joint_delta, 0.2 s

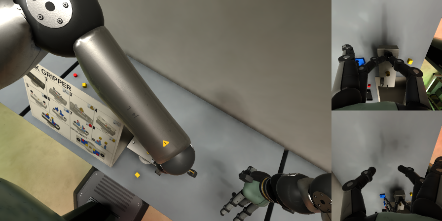R joints 116 76 -125 119 -79 0 -48, 405 -415 1006, -1 0 -100, -100 1 1, 52, tips 0 -35 145, 23 103 129, 0 34 147, -23 103 129. L joints 106 -22 -119 95 -54 11 -157, 348 -159 947, 1 0 -100, -100 7 -1, 7, tips 0 15 144, 23 -84 143, 0 -10 146, -23 -77 145. Torso joints 829. Base. Camera 274 -121 1582, 37 10 -93, 51 -85 11

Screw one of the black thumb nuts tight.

R500501500501499500500499t500500500i500500500m500500500r500500500 L501506507506498497516493t500497499i500490493m500506497r500488494 B500500500
